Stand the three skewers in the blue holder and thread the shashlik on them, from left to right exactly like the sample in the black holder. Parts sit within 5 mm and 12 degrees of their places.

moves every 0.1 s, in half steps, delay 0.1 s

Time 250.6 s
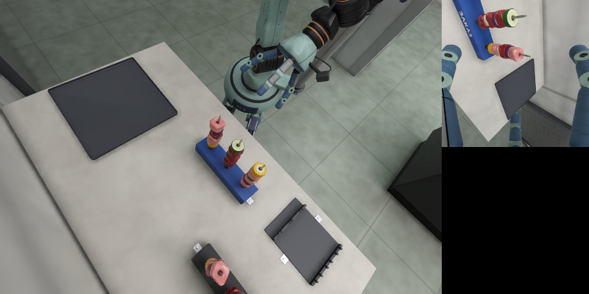C564 R545599344443571458419444516142t500417646i571541646m429541647e559564454

hold
hold
hold
hold
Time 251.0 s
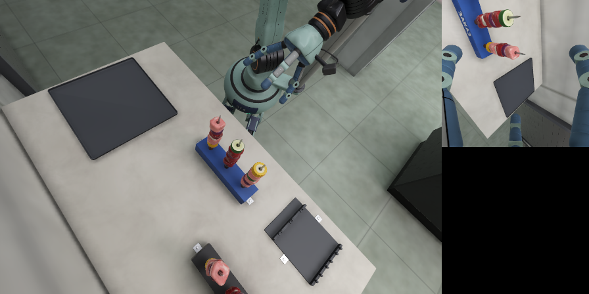C564 R546595345443571458419444516142t500418647i571541646m429541647e558564454

hold
hold
hold
hold
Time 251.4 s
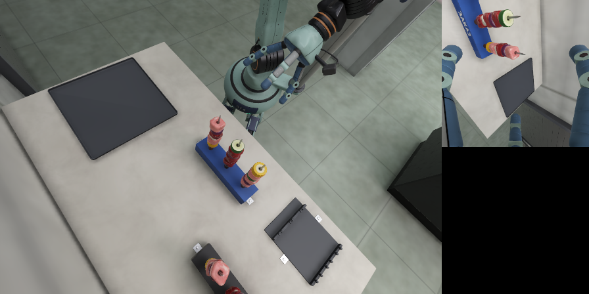C564 R546595345443571458419444516142t500418647i571541646m429541647e558564454

hold
hold
hold
hold
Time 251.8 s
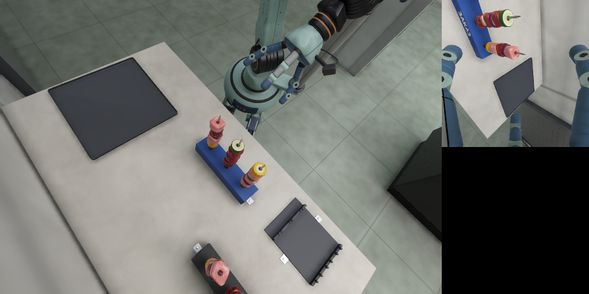C564 R546595345443571458419444516142t500418647i571541646m429541647e558564454

done
